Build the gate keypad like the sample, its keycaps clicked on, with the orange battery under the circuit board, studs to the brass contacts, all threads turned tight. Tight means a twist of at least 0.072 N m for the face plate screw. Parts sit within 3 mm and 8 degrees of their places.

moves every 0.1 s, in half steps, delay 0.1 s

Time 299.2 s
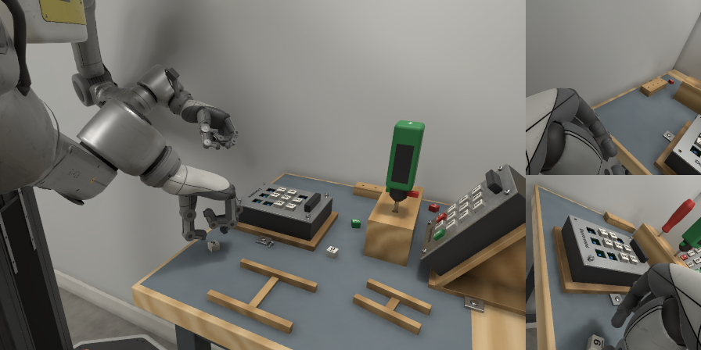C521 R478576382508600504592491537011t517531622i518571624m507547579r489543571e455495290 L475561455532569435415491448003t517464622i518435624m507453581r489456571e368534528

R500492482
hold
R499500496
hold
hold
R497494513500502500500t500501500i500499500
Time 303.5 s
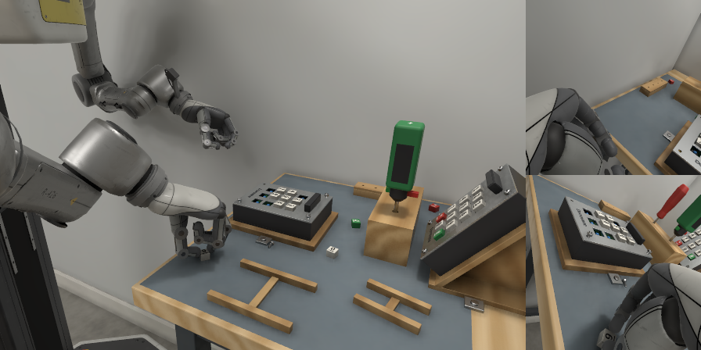C521 R475582376509600504594490533003t517537622i519563623m507548570r489545562e450496287 L475560455532569435415491448003t517464622i518435624m507453581r489456571e368535528

hold
Rt500499500i500502500
Rt500499500
Rt499496500i499504500
Rt499494500i499507501m500499503r500499503
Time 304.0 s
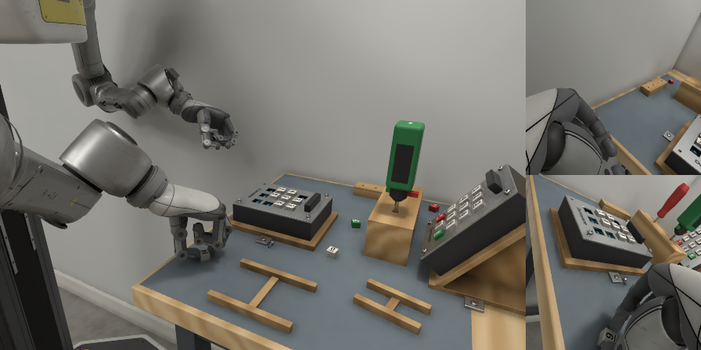C521 R475583376509600503594491533005t517535622i519565623m507548570r489545562e450496287 L475560455532569435415491448003t517464622i518435624m507453581r489456571e368535528

Rt499496500m500499506r500499506
Ri500503501m500500507r500499506
R498496500m499500506r500499506
R498484500m499500504
R498470500
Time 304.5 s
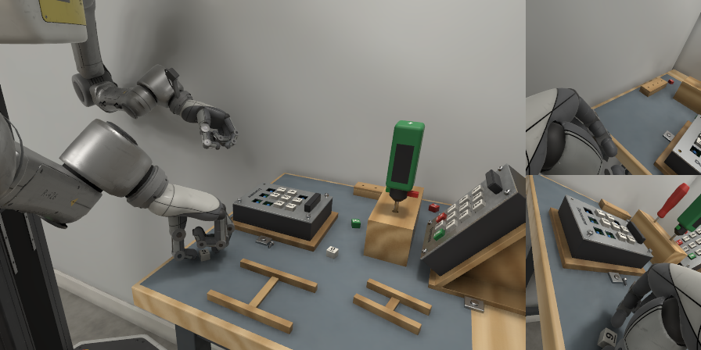C521 R475583376509600503594491533012t516531622i518571624m507547578r489544569e450496287 L475560455532569435415491448003t517464622i518435624m507453581r489456571e368535528

R499456494m500500502r500500501
R499450486r500500501
R500468482e500464484
R500492482
R499502488
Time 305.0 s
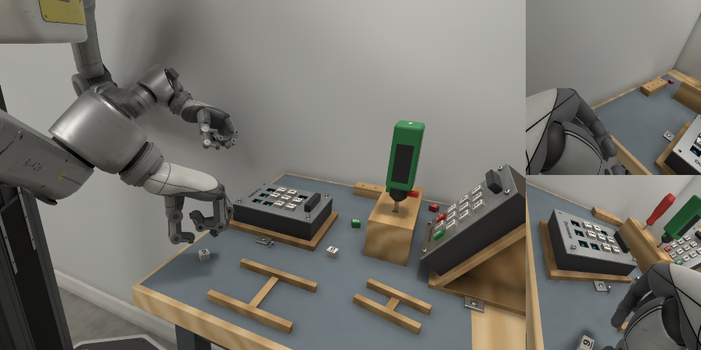C521 R476573373509600503594491533012t516531622i518571624m507547580r489543571e450489284 L475560455533569435415491448003t517464622i518435624m507453581r489456571e368535528

hold
hold
hold
R497494513500512500500t500501500i499499500
R497492523500522500500
R497508523498526500500i500499500
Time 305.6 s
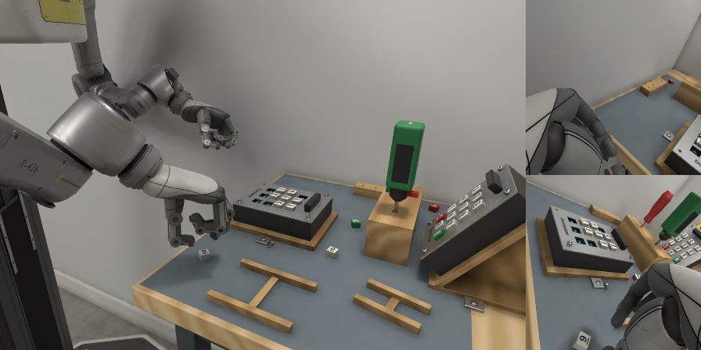C521 R476574372509600503595491530012t516531622i518571624m507547580r489543571e449489284 L475560455532569435415491448003t517464622i518435624m507453581r489456571e368534528

R496524517498524500500
R496520509500514500500
hold
hold
hold
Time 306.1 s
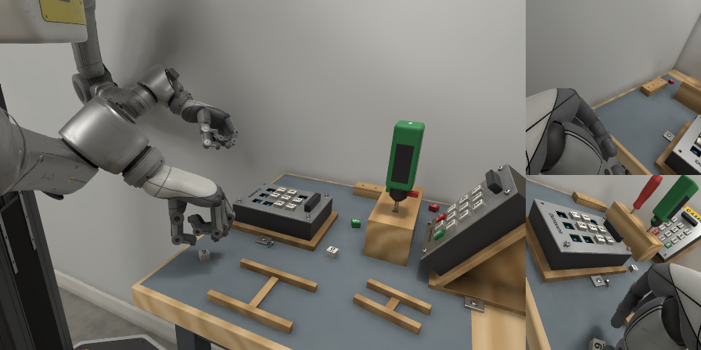C521 R475577376508600502599491514011t517531622i518570624m507547580r489543571e449499289 L475560455532569435415491448003t517464622i518435624m507453581r489456571e368535528

R498512500498502500500e506506507
R498524500e505512511
R498528500e500514510
R498524500
R498516500
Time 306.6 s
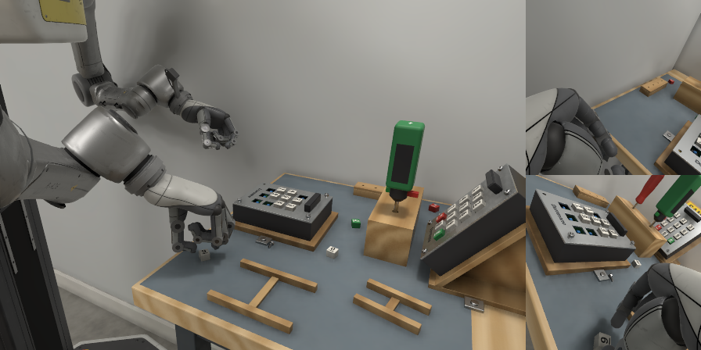C521 R475581376508600501599492513011t517531622i518570624m507547580r489543571e449501290 L475561455532569435415491448003t517464622i518435624m507453581r489456571e368534528

hold
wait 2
Rt500504500i500496500
Rt501505500i501494500
Rt501505500
Rt501506500i501494500
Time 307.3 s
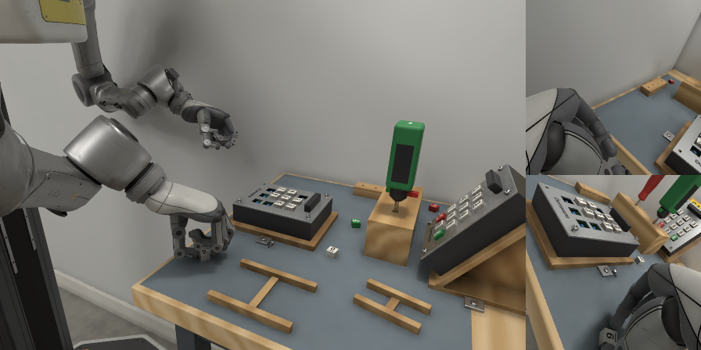C521 R475583376508600501599492513007t517534623i518568624m507547580r489543571e449502291 L475560455532569435415491448003t517464622i518435624m507453581r489456571e368535528

Rt500502500i500498499
Rt500504498i500495497m500500498r500500498
Rt500505498i500494497m500500496r500500497
Rt501506498i501493497r500500497
R498494498m500500497r500500497
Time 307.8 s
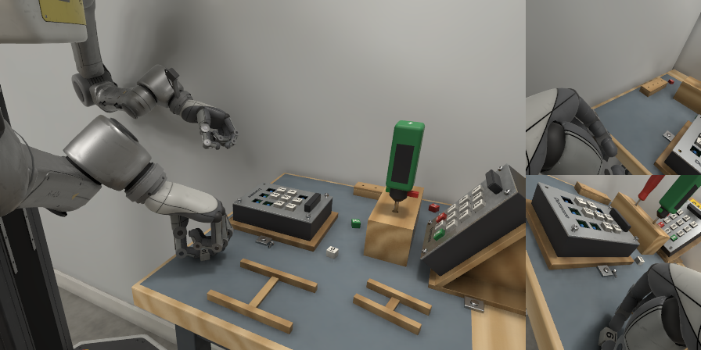C521 R475583376508600501599492513003t517536622i518565624m507547578r489543570e449502291 L475560455532569435415491448003t517464622i519435624m507453581r489456571e368535528

R499490494t500506498m500500497r500500497
R500490482t500506498m500500497r500500497
R501494467
R500500465t500506499m500500497r500501497
R501506477
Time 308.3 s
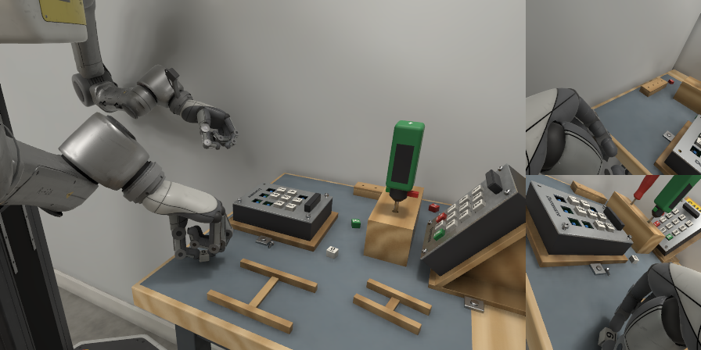C521 R476582372508600501599492513003t517537622i519564624m507547574r489543565e448498287 L475560455532569435415491448003t517464622i518435624m507453581r489456571e368534528

R500506490
Rt500506498m500501498r500501499
R498500500
hold
hold
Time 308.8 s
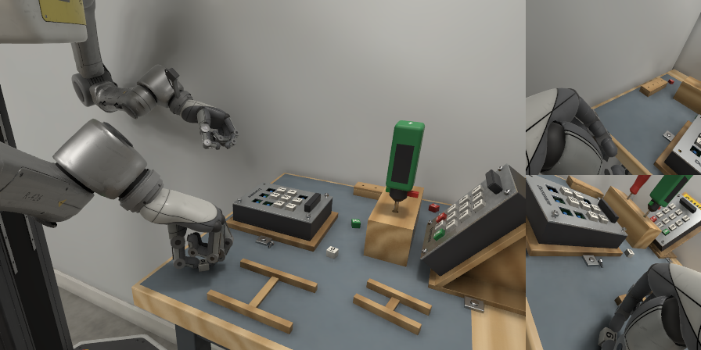C521 R476583368508600501599492513003t517537623i519564624m507548570r489545562e446496286 L475560455532569435415491448003t517464622i518435624m507453581r489456571e368534528

Rt500503499i500497499
Rt500500501i500499500
Rt500499500i500501500
Rt500499500
Rt500499499i500501499
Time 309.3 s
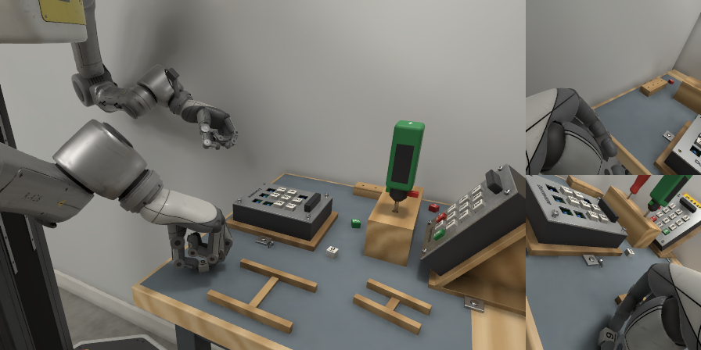C521 R476583368508600501599492513005t517536623i518565624m507548570r489545562e446496286 L475560455532569435415491448003t517464622i518435624m507453581r489456571e368535528

Rt500499500i500501500
Rt499495500i499505500m500500501r500500501
Rm500499505r500499504
Rt500497500m500500507r500499506
Rm500500507r500499506
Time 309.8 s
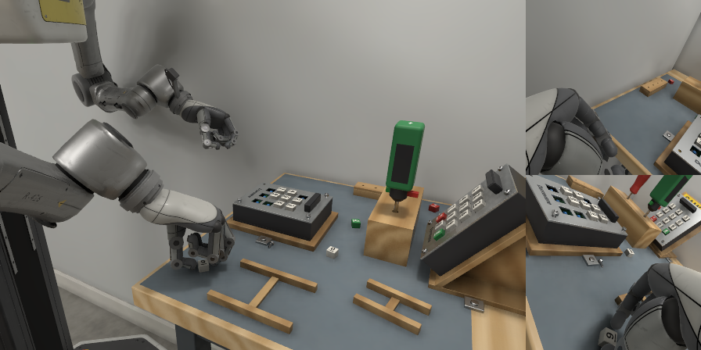C521 R476583368508600501599492513011t517532623i518570624m507547571r489545564e446496286 L475560455532569435415491448003t517464622i518435624m507453581r489456571e368535528

R498490502m500500505r500499505e508494500
R498478502i500499499e508488498
R499464496m500500502e502478489
R497450486e498464480
R494456483e496464480
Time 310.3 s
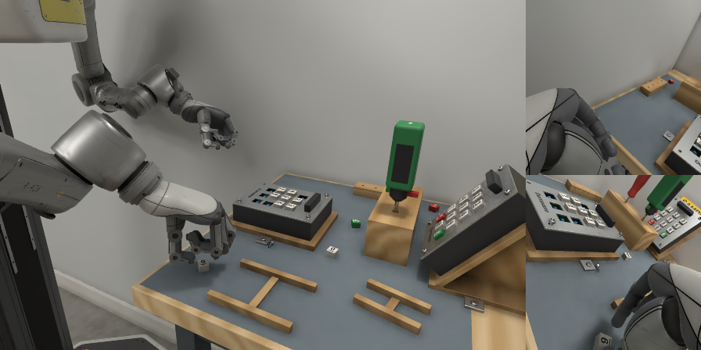C521 R476579368508600501599492513012t516531623i518571624m507547579r489543571e447494285 L475560455532569435415491448003t517464622i518435624m507453581r489456571e368534528

R494480481m500500501e493474485
R497498484e494486491
R498502492e497494497
hold
hold
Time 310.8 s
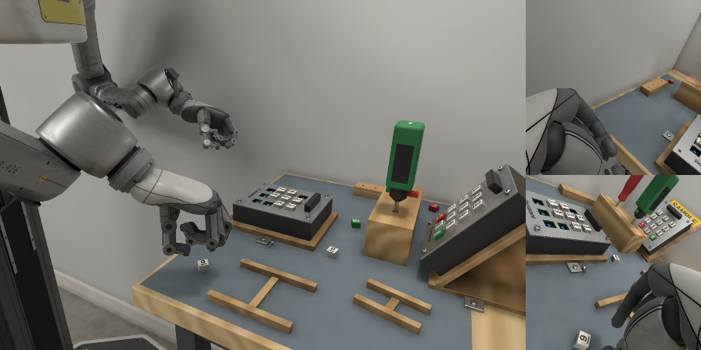C521 R475574364508600501599492513012t516531623i518570623m507547580r489543571e446488281 L475560455532569435415491448003t517464622i518435624m507453581r489456571e368535528

hold
R499494513500504500500t500501499i500499500
R501492522500510500500
R501508524500512498500
R500524518500510498500
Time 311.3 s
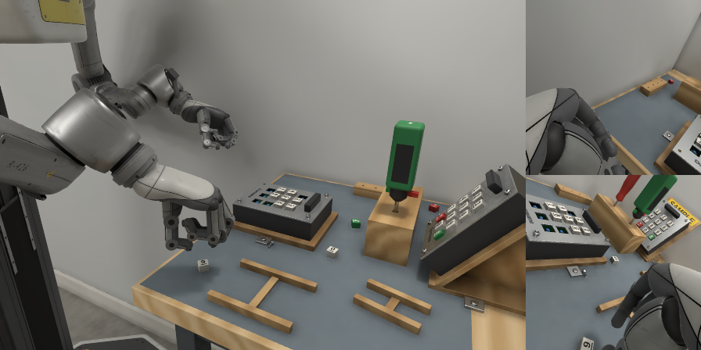C521 R476573367508600501599492509010t517532622i518570623m507547580r489543571e446490283 L475560455532569435415491448003t517464622i518435624m507453581r489456571e368535528

R498518511500506500500
R498504502
hold
hold
R498512500
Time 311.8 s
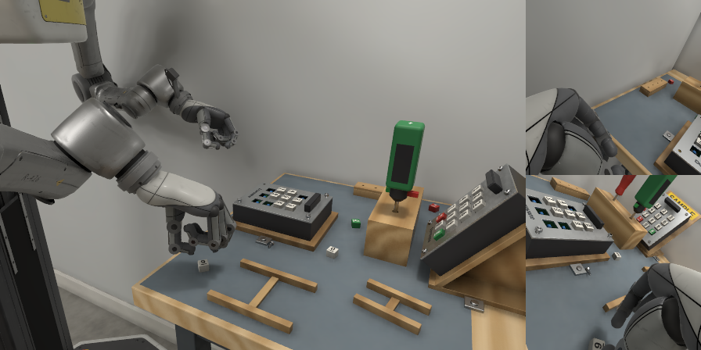C521 R476577368508600501600492505010t517532622i518570623m507547580r489543571e446496285 L475560455532569435415491448003t517464622i518435624m507453581r489456571e368535528

R498524500e504510507
R498528500e504512507
R498526502e500512508
R498516500e499508504
hold
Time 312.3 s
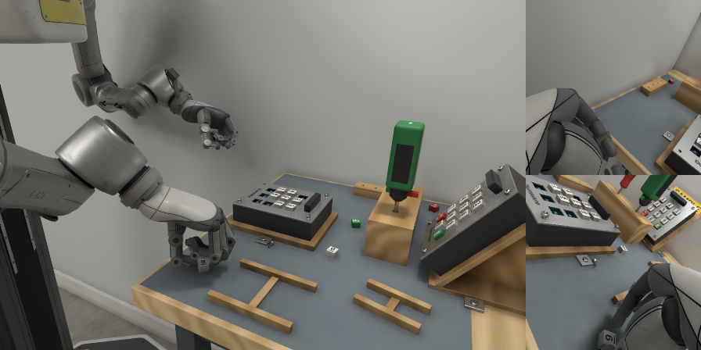C521 R476583369508600501600492505010t517532622i518570623m507547580r489543571e447498287 L475560455532569435415491448003t517464622i518435624m507453581r489456571e368534528

hold
R498498500
Rt500501500i500499500
Rt501504500i501495500
hold
Rt501504500i501495500
Rt500504500i500495500
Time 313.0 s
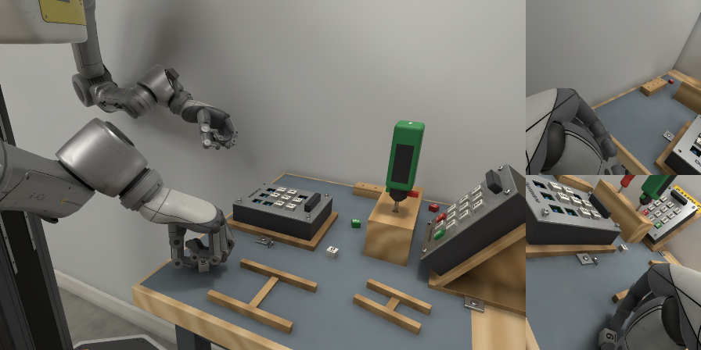C521 R476583368508600501600492505006t517535622i519566624m507547580r489543571e447499287 L475560455532569435415491448003t517464622i518435624m507453581r489456571e368535528

Rt500500501i500499500
Rt500502499i500497498m500500498r500500499
Rt500504498i501496497m500500496r500500497
Rt501506498i501494498
R499494506t500505499m500500497r500500497
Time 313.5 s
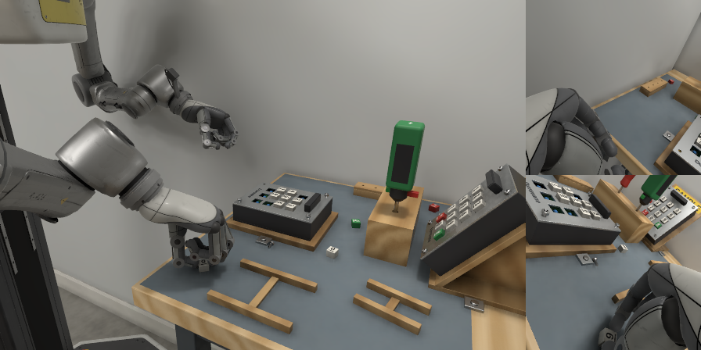C521 R476583368508600501600492505004t517536622i519564623m507547578r489543570e447499287 L475560455532569435415491448003t517464622i518435624m507453581r489456571e368535528

R503488514t500505499i500496499m500500497r500500497
R510490525t500504499m500500497r500500497
R514496536t500505499i500496498m500500497r500500497
R511504530t500504499i501495498m500500497r500501497
R506508517
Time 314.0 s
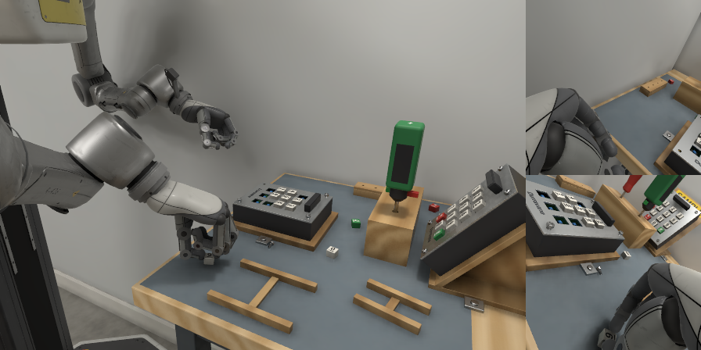C521 R478582373508600501600492505002t517537622i519564624m507547573r489543565e449501290 L475560455532569435415491448003t517464622i518435624m507453581r489456571e368535528

Rt500504499m500501497
Rr500501499
hold
hold
Rt500503499i500498499
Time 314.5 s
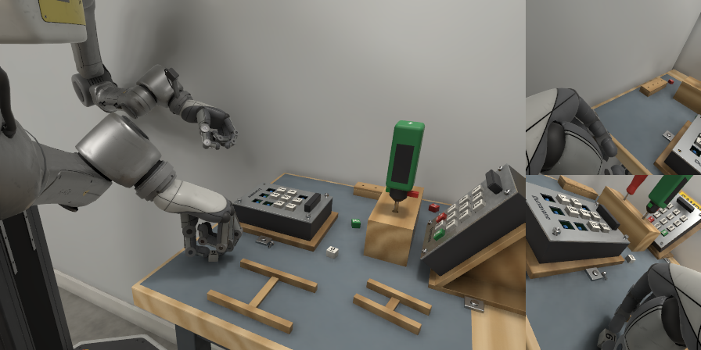C521 R479583375509600500599491505003t517536622i519563623m507548570r489545562e450503292 L475560455532569435415491448003t517464622i518435624m507453581r489456571e368535528

Rt500501500i500501500r500499500
Rt500499500
Ri500501500
Rt500498500i500501500
Ri500502500
Rt499495500i499506501m500500501r500500501
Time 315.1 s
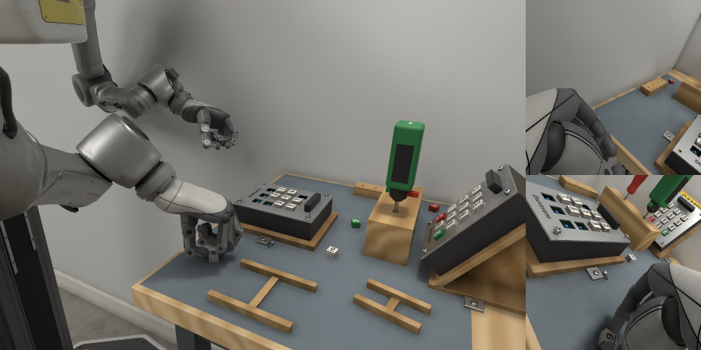C521 R479583375509600500600491505005t517535622i519564623m507548570r489544562e450503292 L475560455532569435415491448003t517464622i518435624m507453581r489456571e368535528

Ri499506501m500499505r500500505
Rt499497500m500500506r500499506
Rm500500507r500499506
R498492500m500500506r500500504
R498478500r500500503e507488496
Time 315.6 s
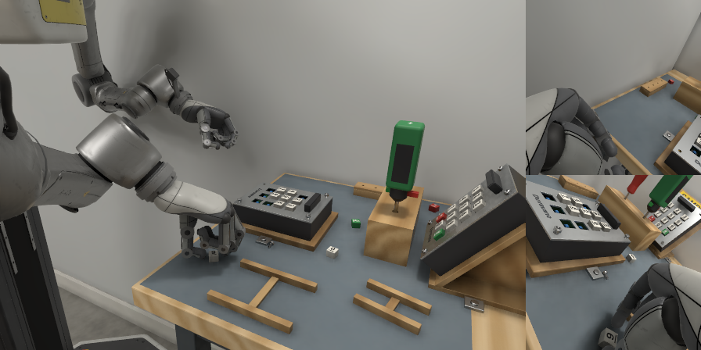C521 R479583375508600500600492505012t516531622i518570624m507548576r489543568e450503292 L475560455532569435415491448003t517464622i518435624m507453581r489456571e368535528

R497462497e508478490
R495450489e502468481
R494458483e497468478
R494480481
R495498485
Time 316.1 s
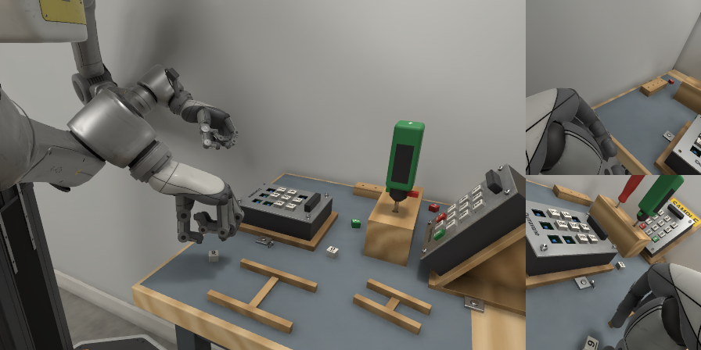C521 R479574373508600501600492505012t516531622i518570624m507547579r489543571e450497288 L475560455532569435415491448003t517464622i518435624m507453581r489456571e368534528

hold
hold
hold
R501494512t500501500i500499500
R503492522t501505499i501495499r500500499
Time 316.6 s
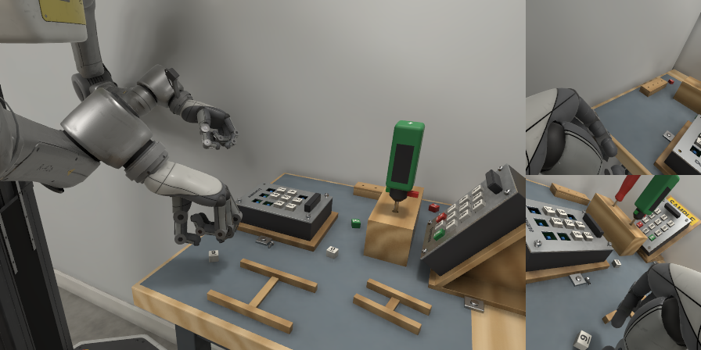C521 R478574371508600501600492505012t516531622i518570624m507547579r489543571e449496287 L475560455532569435415491448003t517464622i518435624m507453581r489456571e368534528

R503508522500502500500t500502500i500499500r500500501
R502524516t500504499i500496499r500501500
R500520508t500499500i500501500r500500501
hold
hold
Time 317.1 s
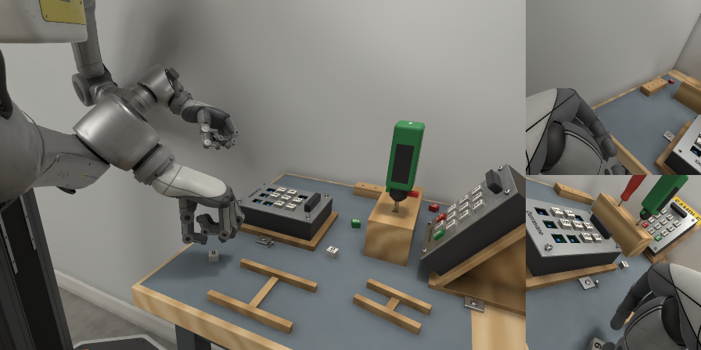C521 R479577375508600500600492504007t517534622i518567623m507547580r489544571e450501290 L475561455532569435415491448003t517464622i518435624m507453581r489456571e368534528

hold
R498512500500498498500
R498524500500496498500e503504505
R498528500
R500526500
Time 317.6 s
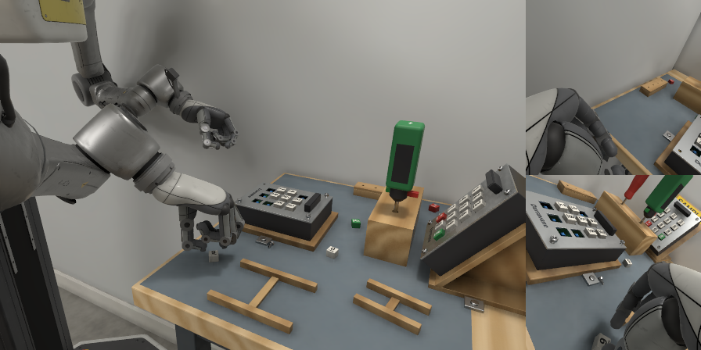C521 R479580375509600500599491506009t517533622i519568623m507547580r489543572e450501291 L475560455532569435415491448003t517464622i518435624m507453581r489456571e368534528

R498514500
hold
hold
R498500500
R498500500t500501500i500499500
Rt501504500i500496500
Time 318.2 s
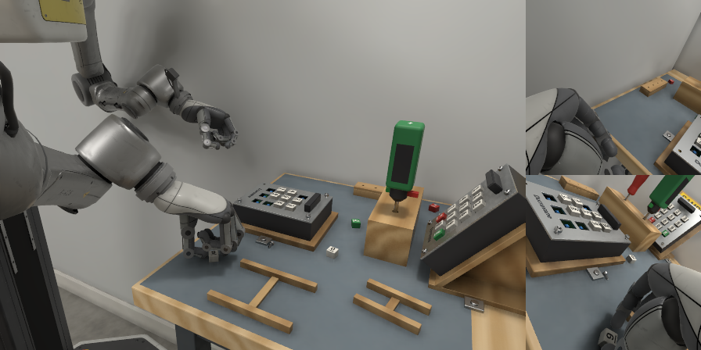C521 R479583375509600501599491506009t517533622i519568623m507547580r489543572e450503292 L475560455532569435415491448003t517464622i518435624m507453581r489456571e368534528

hold
Rt501504500i500496500
Rt500501500i500498500
Rt500502499i500498499r500500499
R498498500t500504499i501496498m500500497r500500497
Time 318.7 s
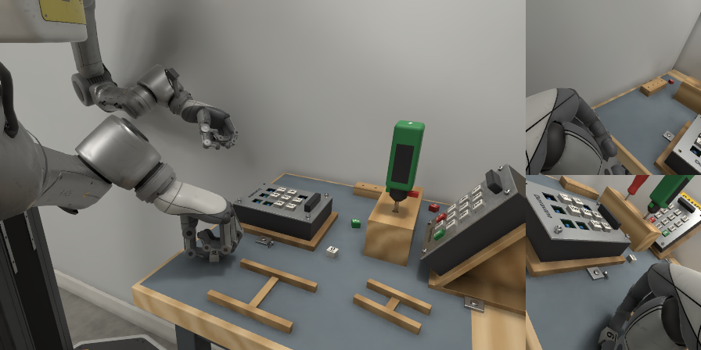C521 R479583375509600501599491506004t517536622i518565624m507547580r489543572e450503292 L475560455532569435415491448003t517464622i518435624m507453581r489456571e368534528

R495492495t500504499
R493488489t500504499i501496498m500500496r500500497
R487490476t500504499m500500497r500500497
R482496467t500504499i500496499m500500497r500500497
R486504472t500504499m500500497r500500497
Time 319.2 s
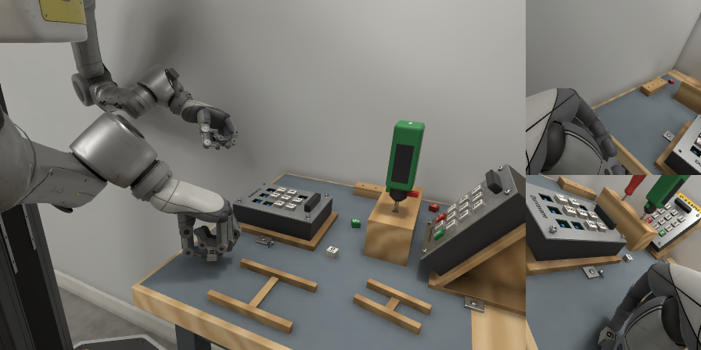C521 R478582372509600501599491506003t517537622i519565623m507547575r489543568e448500289 L475560455532569435415491448003t517464622i518435624m507453581r489456571e368534528

R492508483t500504499m500500497r500500497
R494508493t500504499i501495498m500500497r500501497
hold
R498498502t500504499m500501498
Rr500501499
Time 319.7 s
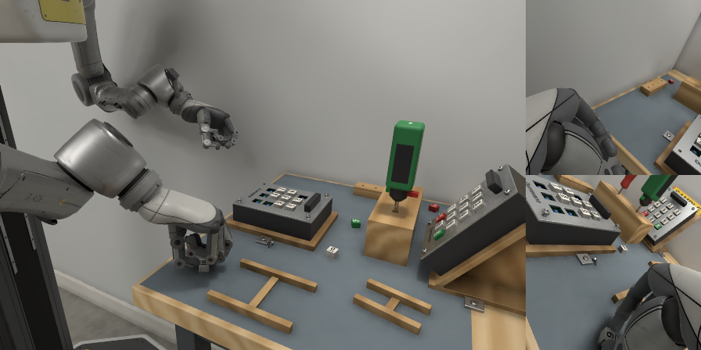C521 R476583368509600501599491506003t517537622i519564623m507547571r489544563e446498287 L475560455532569435415491448003t517464622i518435624m507453581r489456571e368534528

hold
hold
Rt500502499i500498499
Rt500500499i500499500
Rt500499500i500501500
hold
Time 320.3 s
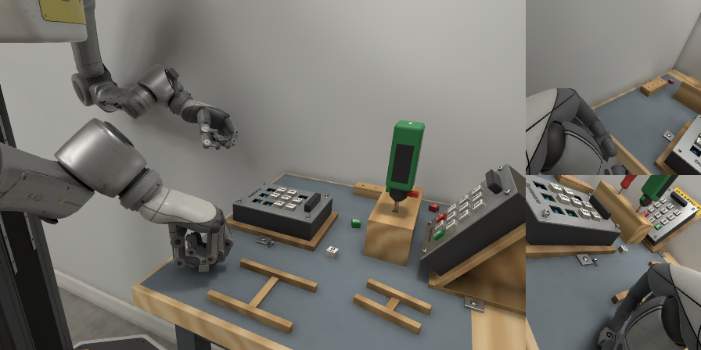C521 R476583368509600501599491506004t517537622i519564623m507548570r489545562e446498287 L475560455532569435415491448003t517464622i518435624m507453581r489456571e368534528

Rt500499500i500501499
Rt500499500i500502500
Rt499496500i499503500
Rt500497500i500503500m500500501r500499501
Rm500499505r500499505
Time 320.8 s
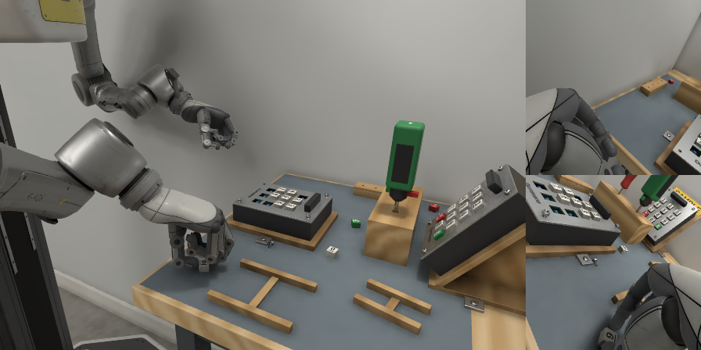C521 R476583368509600501599491506007t517534622i518567623m507548570r489545562e446498287 L475560455532569435415491448003t517464622i518435624m507453581r489456571e368534528

Ri500501500m500499508r500499506
R498492500m500499508r500499506
R498478500r500499504e511486495
R497462497m499500503r500500503
R495450489r500500502
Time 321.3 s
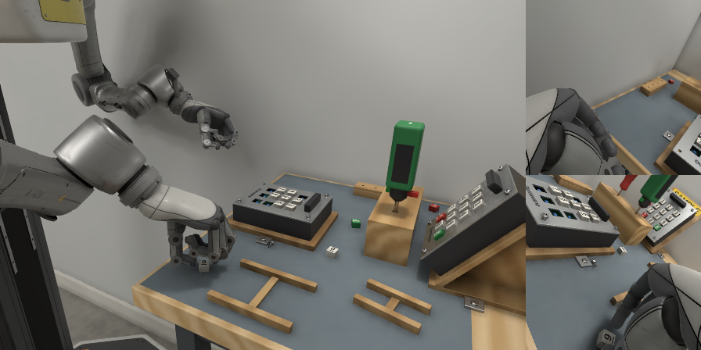C521 R476581368509600501599491506010t517532622i518569623m507547579r489543569e447497286 L475560455533569435415491448003t517464622i518435624m507453581r489456571e368534528

R494458483
R494482481
R495498485
hold
hold
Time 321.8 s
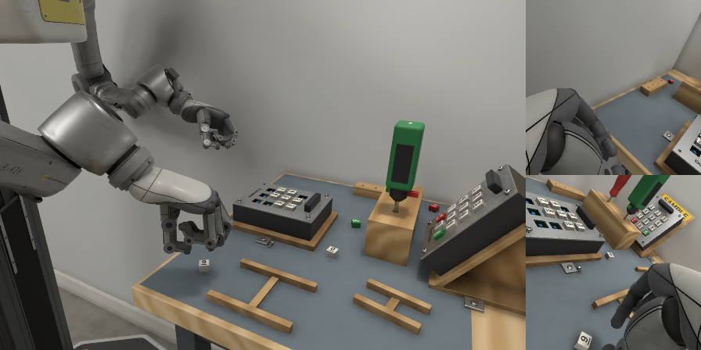C521 R475574364509600501599491506010t517532622i518569623m506547580r489543571e445490282 L475560455533569435415491448003t517464622i519435624m507453581r489456571e368534528

hold
R501494512500502500500t500501500i500499500
R503492522t500504499i500496499m500500499r500500499
R503508524500504500500t500501500i500499500m500500501r499500500
R502524518500504500500t500505499i500495498m500500499r500500499e511530520
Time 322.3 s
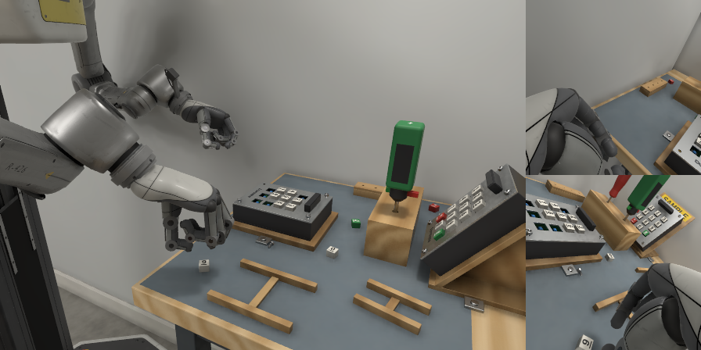C521 R476573366509600501599491505008t517533622i518568623m506547580r489543571e446492283 L475560455532569435415491448003t517464622i518435624m507453581r489456571e368534528

R500518510t500499501i500501501m500500501r500500501
R498506502
hold
Rt500498500
R498500500
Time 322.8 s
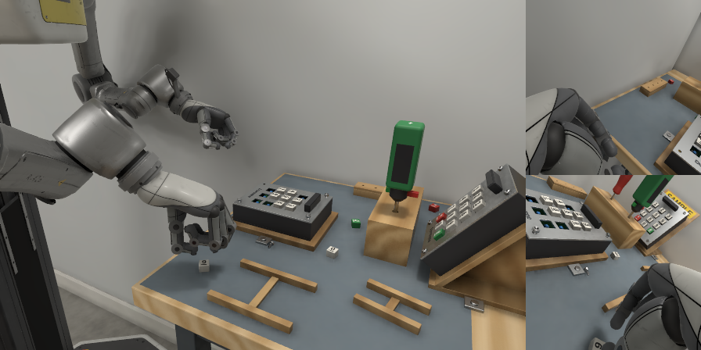C521 R476577368509600501600491503007t517534622i518568624m507547580r489543572e447496286 L475560455532569435415491448003t517464622i518435624m507453581r489456571e368535528

R498510500500498500500
R498522500500496500500
R498528500500496500500
R498526500
R498514500
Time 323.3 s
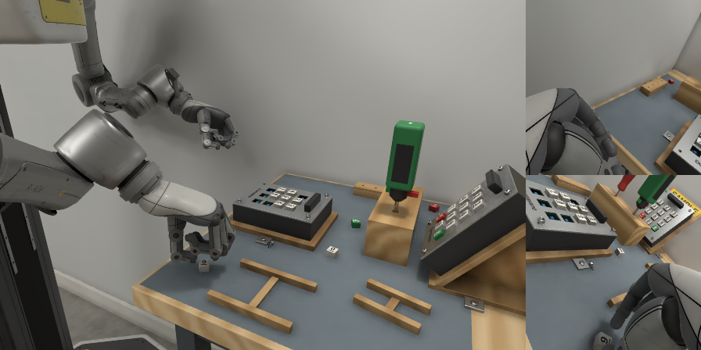C521 R476581368509600501599491505009t517533622i518568624m507547580r489543572e446497286 L475560455532569435415491448003t517464622i518435624m507453581r489456571e368535528

R498504500
hold
hold
Rt500501500i500498500
Rt501505500i501495500
hold
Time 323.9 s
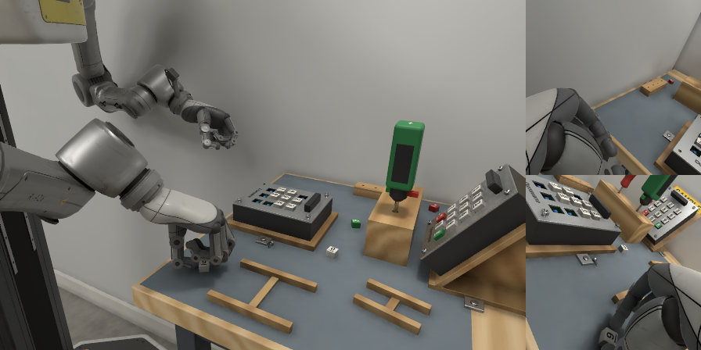C521 R476583368509600501599491506007t517534622i519567624m507547580r489543572e446499287 L475560455532569435415491448003t517464622i518435624m507453581r489456571e368535528

Rt501505500i501494500
Rt500501500i500498499
Rt500503498i500495497m500500498r500500498
R498498502t500504498m500500496r500500497
R501492506t501506498i501494497r500500497
R503488512i501495498m500500497r500500497
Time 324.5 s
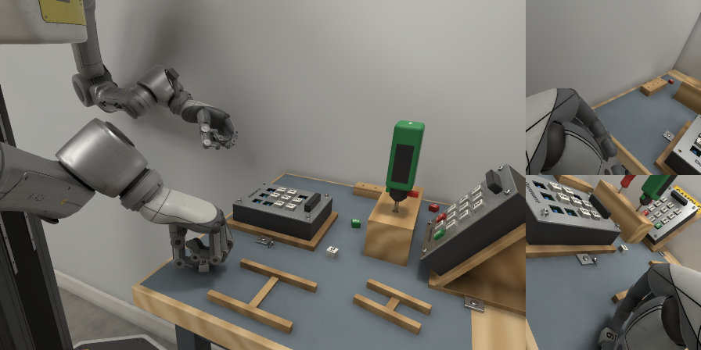C521 R476583368508600501599491506003t517536622i519564623m507547577r489543569e446499287 L475560455532569435415491448003t517464622i518435624m507453581r489456571e368535528

R510490525m500500497r500500497e518510516
R514496536t500505499m500500497r500500497e526520527
R511504530t500505499m500500497r500500497
R505508515t500505499m500500497r500501497
R501504506
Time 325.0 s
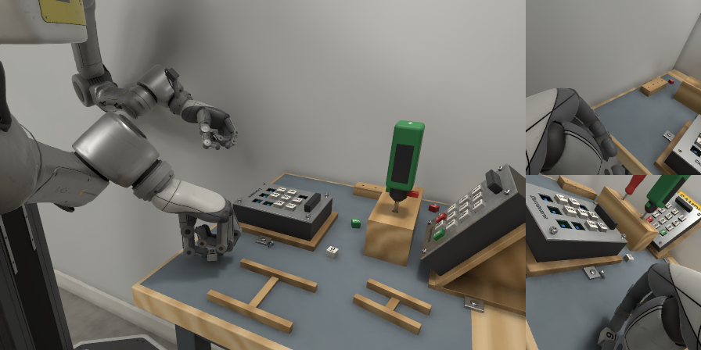C521 R479582374508600501599492505003t517537622i519564624m507547573r489543565e450502291 L475561455532569435415491448003t517464622i518435624m507453581r489456571e368535528

Rt500505498m500501498r500501498
hold
Rt500505498m500501498r500501499
Rt500504499i500496499m500500499
Rt500501500i500499500m500500501
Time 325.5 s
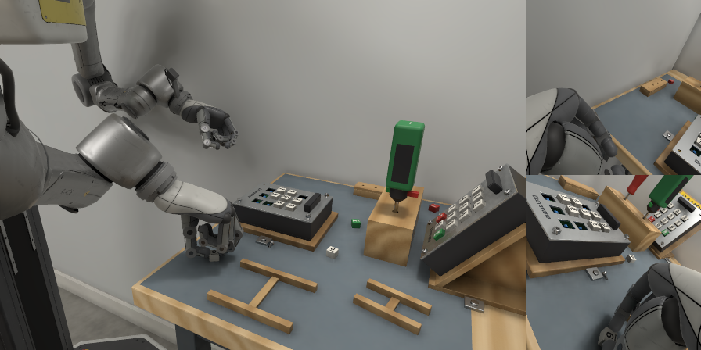C521 R479583375509600501599491506003t517537622i519564624m507548570r489545562e450503292 L475560455532569435415491448003t517464622i518435624m507453581r489456571e368535528

Rt500499500i500501500r500499501
Rm500500501
Rt500499500i500501499
Rt500499500
Rt500497500i500503500
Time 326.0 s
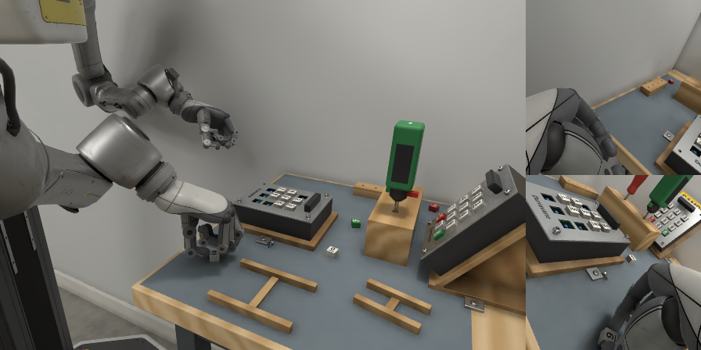C521 R479583375509600501599491506005t517535622i519566624m507548571r489544563e450503292 L475560455532569435415491448003t517464622i518435624m507453581r489456571e368535528

hold
Ri500503500m500499502r500500502
Rm500499505r500499505
Ri499501500m500500506r500499506
R498486500m500500506r500500505
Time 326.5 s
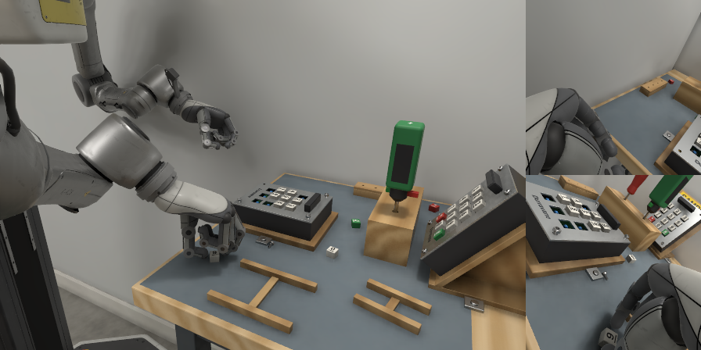C521 R479583375509600501599491506009t517533622i519569624m507547574r489544566e450503292 L475560455532569435415491448003t517464622i518435624m507453581r489456571e368535528

R498470500m500500504r500500503
R496456493r500500502
R495450485m500500502
R494468481e498470482
R494492483
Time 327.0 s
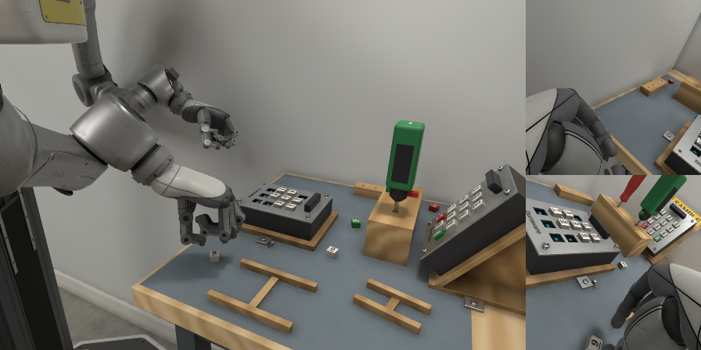C521 R479574373509600501599491505010t517532622i518570624m507546579r489543571e450497287 L475560455532569435415491448003t517464622i518435624m507453581r489456571e368535528

R496500491
R497500497
hold
hold
R501494512500502500500
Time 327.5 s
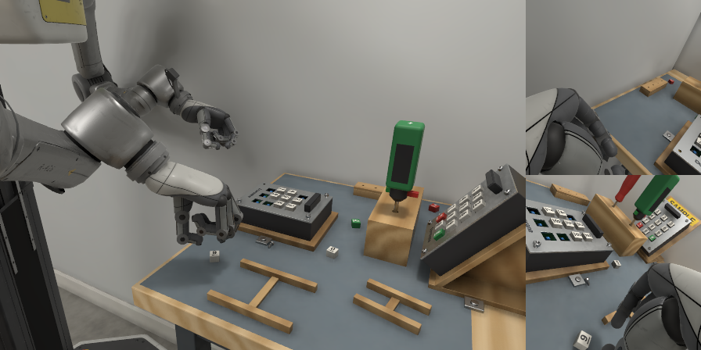C521 R479574371509600501599491506010t517532622i518570624m507546580r489543571e449495287 L475560455532569435415491448003t517464622i518435624m507453581r489456571e368535528

R503492522500504500500t500501500i500498500
R503508522500506500500
R502524516
R500520508500502500500
R498506502500502498500
